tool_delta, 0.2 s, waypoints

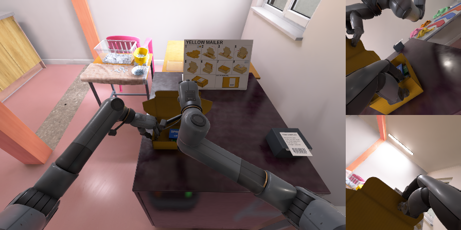R 39 371 485, -1 63 78, 0 -78 63, 0, tips 16 37 123, 24 51 125, 6 51 123, -13 42 56. L -85 563 410, 24 97 0, -97 24 -2, 4, tips 16 -35 123, 24 -55 124, 6 -55 125, -13 -42 56. Base. Head 0 46. Camera 1476, 0 72 70, 100 0 0

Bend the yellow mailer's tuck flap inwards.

R500494496482500500500t505531485i499483492m500490494r500500500 L501501500500500500496t504471487i499516493m500516492r500500500 B500500500 E497500
